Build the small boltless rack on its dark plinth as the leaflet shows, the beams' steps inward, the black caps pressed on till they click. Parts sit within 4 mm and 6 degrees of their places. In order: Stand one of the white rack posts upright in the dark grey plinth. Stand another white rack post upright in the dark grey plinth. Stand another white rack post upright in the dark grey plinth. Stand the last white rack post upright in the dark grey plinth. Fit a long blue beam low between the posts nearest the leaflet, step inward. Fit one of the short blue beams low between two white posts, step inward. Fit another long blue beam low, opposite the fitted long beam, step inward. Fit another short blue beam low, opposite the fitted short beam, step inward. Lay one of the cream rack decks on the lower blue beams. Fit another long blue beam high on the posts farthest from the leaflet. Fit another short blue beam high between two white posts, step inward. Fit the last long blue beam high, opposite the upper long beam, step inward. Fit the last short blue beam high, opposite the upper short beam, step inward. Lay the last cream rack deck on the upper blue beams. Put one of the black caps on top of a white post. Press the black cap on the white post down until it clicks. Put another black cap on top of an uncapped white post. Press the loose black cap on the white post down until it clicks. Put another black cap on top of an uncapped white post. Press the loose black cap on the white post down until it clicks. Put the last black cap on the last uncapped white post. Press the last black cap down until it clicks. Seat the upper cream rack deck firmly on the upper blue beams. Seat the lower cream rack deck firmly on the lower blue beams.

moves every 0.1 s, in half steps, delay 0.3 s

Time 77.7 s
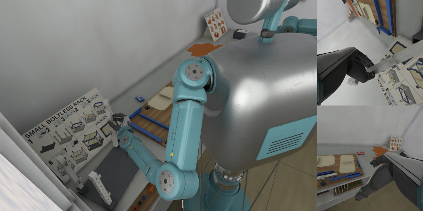C540 R625617495460592497488498599096t515488623i521606624m504606625e706574429 L433654407412518544456499410015t511465623i521437628m504434629e505619310

L504486482516528501500
L489490498518526504500
L476498512517522507500
L479508515513514505500
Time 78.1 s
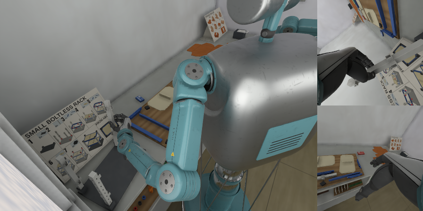C540 R625617495460592497488498599096t515488623i521606624m504606625e706574429 L436652403418515556444504417015t511465623i521437628m504434629e504615308

L490518510507506503500
L497516502
L500510500501500502500
hold
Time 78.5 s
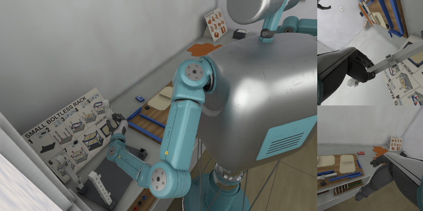C540 R625617495460592497488498599096t515488623i521606624m504606625e706574429 L432652405427505568433511427015t511465623i521437628m504434629e499620313

L498502501
hold
L500500500
hold
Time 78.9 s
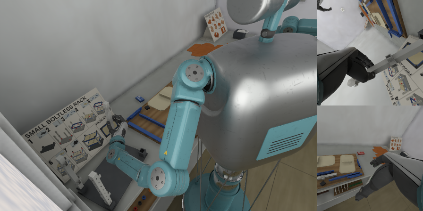C540 R625617495460592497488498599096t515488623i521606624m504606625e706574429 L432654405427504568433511427015t511465623i521437628m504434629e499621313

hold
hold
L502502503502496496500
L506504505504494492500
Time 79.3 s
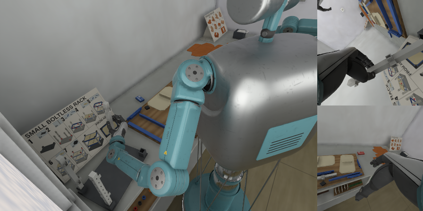C540 R625617495460592497488498599096t515488623i521606624m504606625e706574429 L432654405427504568433511427015t511465623i521437628m504434629e499621313

L506504505505496494500
L501502502502498496500
L500502500
hold
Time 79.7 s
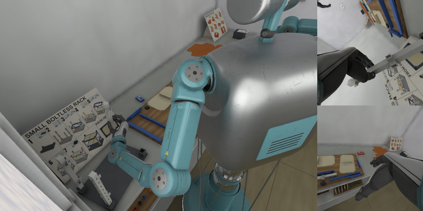C540 R625617495460592497488498599096t515488623i521606624m504606625e706574429 L433654406425505566435515425015t511465623i521437628m504434629e501622314

hold
hold
hold
hold
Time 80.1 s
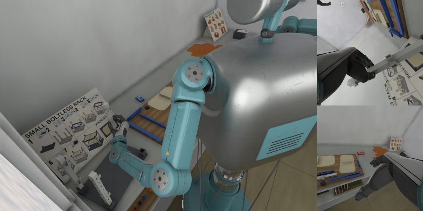C540 R625617495460592497488498599096t515488623i521606624m504606625e706574429 L433655406425506566436515425015t511465623i521437628m504434629e501622314

hold
L500500500
L498502501502500499500
L498506501
L500508500
L502508499
L500508500
L500506500
